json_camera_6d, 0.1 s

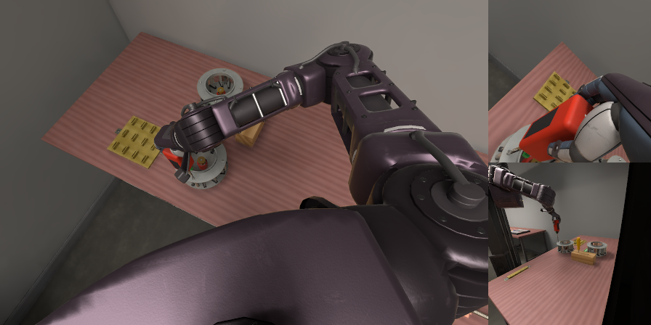R -163 -20 547, -1 36 93, -90 -40 14, 36, tips 13 15 104, 18 63 105, 3 64 105, -10 62 102, -23 59 92. Base. Head -20 67. Camera 787, 0 -39 -92
{"arm": {"position": [-0.163, -0.020, 0.547], "rotation": [-0.425, 0.842, -0.331, -0.905, -0.401, 0.144], "gripper": 0.036, "thumb": [0.013, 0.015, 0.104], "index": [0.018, 0.063, 0.105], "middle": [0.003, 0.064, 0.105], "ring": [-0.010, 0.062, 0.102], "little": [-0.023, 0.059, 0.092]}, "base": [0.000, 0.000, 0.000], "head": [-0.344, 1.169]}

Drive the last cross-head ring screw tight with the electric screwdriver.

{"arm": {"position": [-0.163, -0.018, 0.549], "rotation": [-0.423, 0.844, -0.330, -0.906, -0.398, 0.143], "gripper": 0.021, "thumb": [0.013, 0.050, 0.092], "index": [0.017, 0.042, 0.099], "middle": [0.003, 0.053, 0.102], "ring": [-0.009, 0.056, 0.101], "little": [-0.023, 0.059, 0.092]}, "base": [0.000, 0.000, 0.000], "head": [-0.344, 1.168]}
